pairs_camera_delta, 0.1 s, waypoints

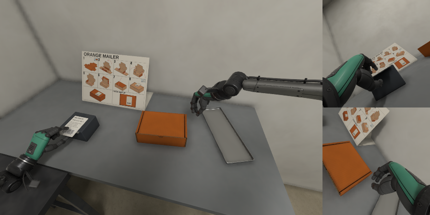R 157 19 627, -11 79 60, -36 -60 72, 6, tips 15 36 124, 24 58 125, 6 57 125, -10 40 66, -21 39 60. L -421 115 620, 36 -22 91, -18 94 29, 19, tips 15 -23 124, 15 -70 126, 6 -43 74, -10 -40 66, -21 -40 60. Base. Head -2 40. Camera 1424, 0 -75 -67

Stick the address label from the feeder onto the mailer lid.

R: position x=+0 y=+0 z=+0 rotation rx=+0.0 ry=+0.2 rz=+0.4 grip=+1 thumb thumb_x=+0 thumb_y=+0 thumb_z=+0 index index_x=+0 index_y=-1 index_z=+0 middle middle_x=+0 middle_y=+0 middle_z=+0 little little_x=+0 little_y=+0 little_z=+0 | L: position x=+0 y=+1 z=+0 grip=-12 thumb thumb_x=+0 thumb_y=-7 thumb_z=+0 index index_x=+0 index_y=+10 index_z=+0 middle middle_x=+0 middle_y=+0 middle_z=+0 ring ring_x=+0 ring_y=+0 ring_z=+0 little little_x=-1 little_y=+0 little_z=-1 | base forward=+0 left=+0 turn_left=+0.0 | head pan=-0.7 tilt=+0.3
